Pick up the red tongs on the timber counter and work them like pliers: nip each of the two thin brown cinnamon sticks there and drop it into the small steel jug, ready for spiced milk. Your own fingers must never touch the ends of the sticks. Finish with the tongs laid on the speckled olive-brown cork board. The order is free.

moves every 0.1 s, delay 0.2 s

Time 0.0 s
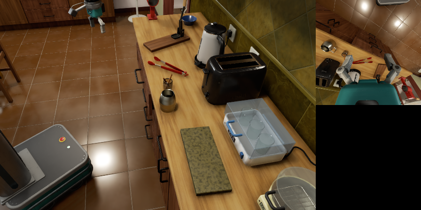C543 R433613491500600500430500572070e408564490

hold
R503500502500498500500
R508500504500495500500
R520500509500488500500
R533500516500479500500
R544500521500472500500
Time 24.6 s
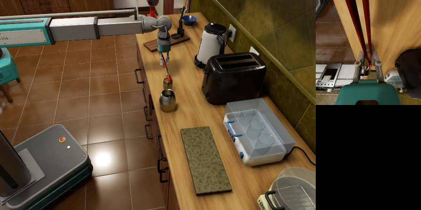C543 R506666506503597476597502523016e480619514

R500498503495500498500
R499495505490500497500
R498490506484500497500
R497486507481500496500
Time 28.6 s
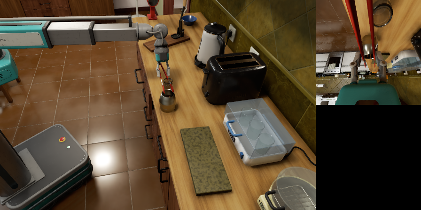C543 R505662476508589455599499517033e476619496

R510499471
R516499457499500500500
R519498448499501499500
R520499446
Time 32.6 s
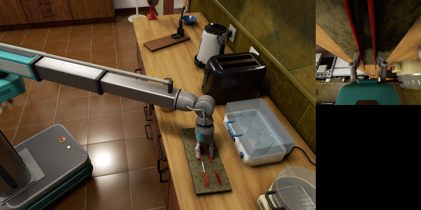C543 R543685379505590458599500513034e516641407

R500500501500500500528
hold
hold
hold
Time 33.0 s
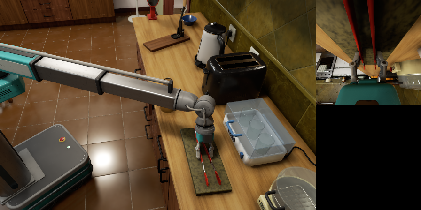C543 R543685379505590458599500513040e516641407

hold
hold
hold
hold
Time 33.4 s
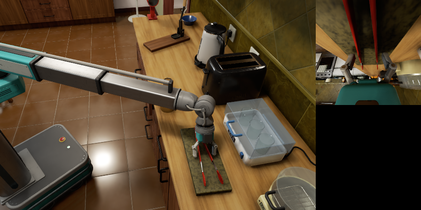C543 R543685379505590458599500513063e516641407

hold
hold
R500499500
R500494500e500494499
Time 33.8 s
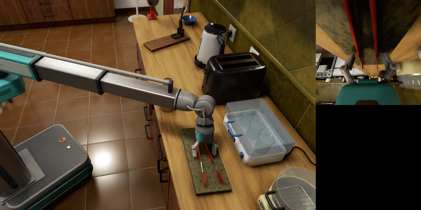C543 R543685379505590458599500513063e516641407

R500485500e500486500
R500477500e500479500
R500472500e500477502
R500471500e499477502
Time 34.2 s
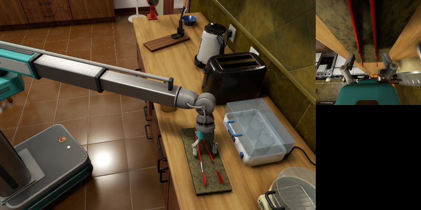C543 R543679379505590457599500513063e516635407

R500472500e499478501
R500475500e500478499
R500483500e500482497
hold
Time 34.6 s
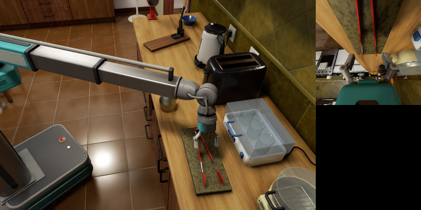C543 R543669379506590457599500513063e516625408

hold
hold
hold
hold
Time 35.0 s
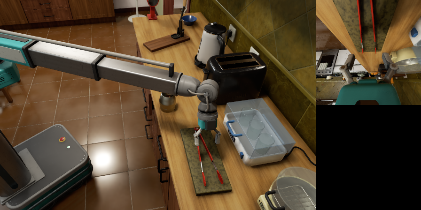C543 R543667379505590458599500513063e516623407

hold
hold
hold
hold
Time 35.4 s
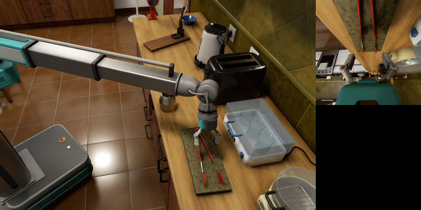C543 R543667379505590458599500513063e516623407

hold
hold
hold
hold
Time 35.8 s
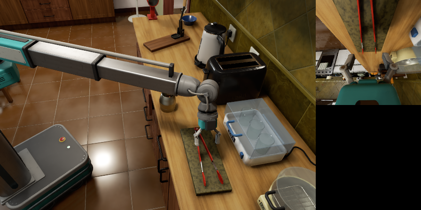C543 R543667379505590458599500513063e516623407

hold
hold
hold
hold
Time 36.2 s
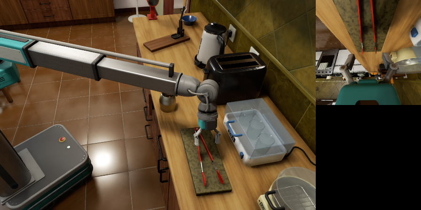C543 R543667379505590458599500513063e516623407

hold
hold
hold
hold
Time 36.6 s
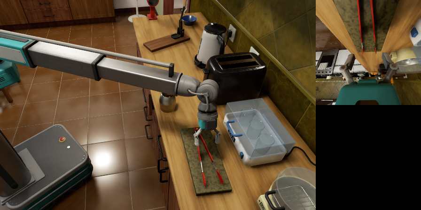C543 R543667379505590458599500513063e516623407

done
